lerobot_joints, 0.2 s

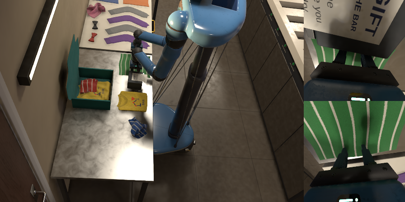R joints 9 -6 90 0 -83 67, 383 -264 15, 0 0 -100, 97 24 0, 43. L joints -48 5 77 0 -82 -28, 333 -64 16, 0 0 -100, 97 24 0, 43. Torso joints 813. Base. Camera 53 1448 1653, 4 -62 -79, -96 -23 13
{"right_j1.pos": 9.1, "right_j2.pos": -6.4, "right_j3.pos": 89.7, "right_j4.pos": 0.1, "right_j5.pos": -83.4, "right_j6.pos": 66.8, "right_grip.pos": 46, "left_j1.pos": -47.8, "left_j2.pos": 4.8, "left_j3.pos": 77.5, "left_j4.pos": 0.1, "left_j5.pos": -82.3, "left_j6.pos": -28.1, "left_grip.pos": 46, "t1.pos": 812.7, "forward.pos": 0.0, "left.pos": 0.0, "turn_left.pos": 0.0}

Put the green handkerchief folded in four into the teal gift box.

{"right_j1.pos": 9.1, "right_j2.pos": -6.3, "right_j3.pos": 88.9, "right_j4.pos": 0.1, "right_j5.pos": -82.7, "right_j6.pos": 66.8, "right_grip.pos": 46, "left_j1.pos": -47.8, "left_j2.pos": 5.0, "left_j3.pos": 76.7, "left_j4.pos": 0.1, "left_j5.pos": -81.6, "left_j6.pos": -28.1, "left_grip.pos": 46, "t1.pos": 812.7, "forward.pos": 0.0, "left.pos": 0.0, "turn_left.pos": 0.0}
